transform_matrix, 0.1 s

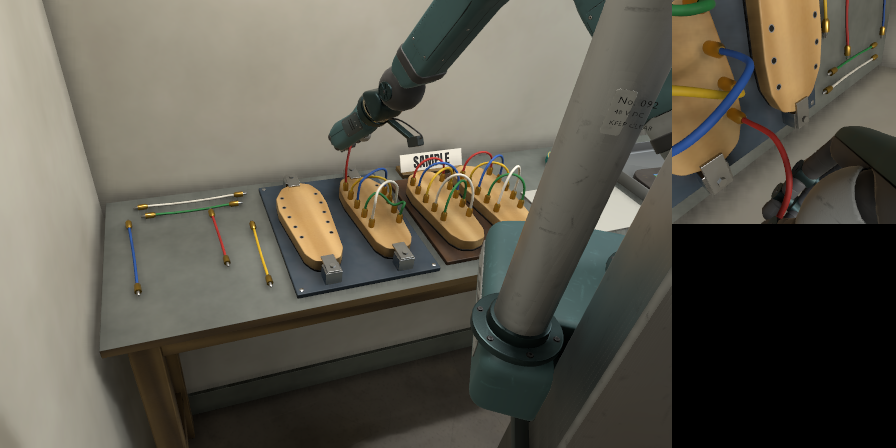R 477 464 112, 82 5 -58, -36 83 -43, 0, tips 16 39 124, 21 53 124, 4 50 122. Base. Camera -436 279 612, 77 18 -61, 27 -96 6
matrix: -0.452 -0.360 0.816 0.477 -0.561 0.826 0.054 0.464 -0.694 -0.433 -0.575 0.112; gripper: 0.000; thumb: 0.016 0.039 0.124; index: 0.021 0.053 0.124; middle: 0.004 0.050 0.122
base: 0.000 0.000 0.000

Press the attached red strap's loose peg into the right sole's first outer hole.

matrix: -0.561 -0.280 0.779 0.472 -0.435 0.900 0.011 0.457 -0.705 -0.333 -0.627 0.112; thumb: 0.016 0.040 0.124; index: 0.021 0.050 0.123
